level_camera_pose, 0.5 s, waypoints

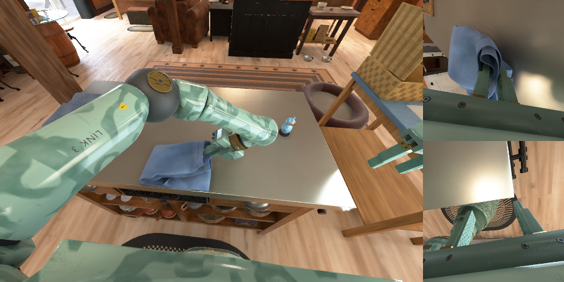R 426 322 182, -18 98 3, 98 18 -10, 66. L -18 454 303, -74 67 8, 66 74 -7, 14. Base. Head 6 52. Camera 1407, 0 78 62, 100 0 0
R606581295482598503598518490066 L495614326426567508566574493014 B500500500 E500500

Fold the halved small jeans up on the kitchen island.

R607581295 L506612325427568508567574492014
